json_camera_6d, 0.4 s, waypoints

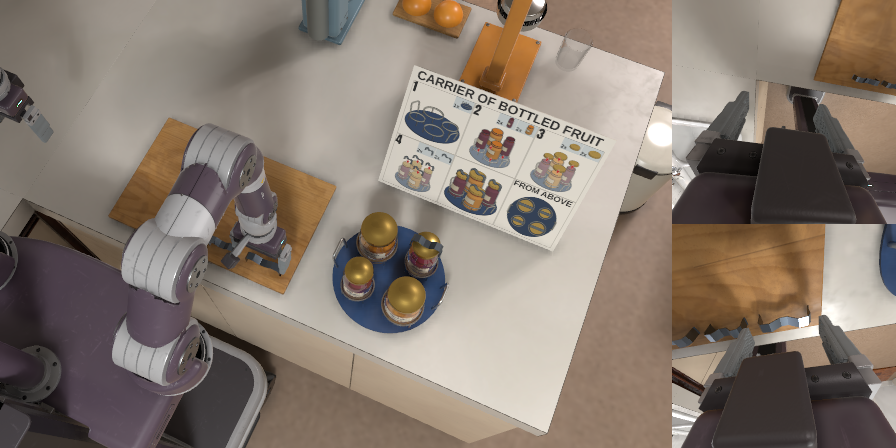R -156 69 1433, -5 47 88, 91 39 -16, 94. L -602 -193 1306, 0 36 93, 91 38 -15, 94. Base. Camera 2330, 0 -36 -93
{"right": {"position": [-0.156, 0.069, 1.433], "rotation": [0.417, -0.794, 0.442, 0.908, 0.389, -0.157], "gripper": 0.094}, "left": {"position": [-0.602, -0.193, 1.306], "rotation": [0.413, -0.849, 0.329, 0.911, 0.384, -0.152], "gripper": 0.094}, "base": [0.000, 0.000, 0.000]}

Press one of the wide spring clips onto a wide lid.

{"right": {"position": [-0.155, 0.082, 1.465], "rotation": [0.417, -0.794, 0.442, 0.908, 0.389, -0.157], "gripper": 0.094}, "left": {"position": [-0.601, -0.193, 1.306], "rotation": [0.413, -0.849, 0.329, 0.911, 0.384, -0.152], "gripper": 0.094}, "base": [0.000, 0.000, 0.000]}
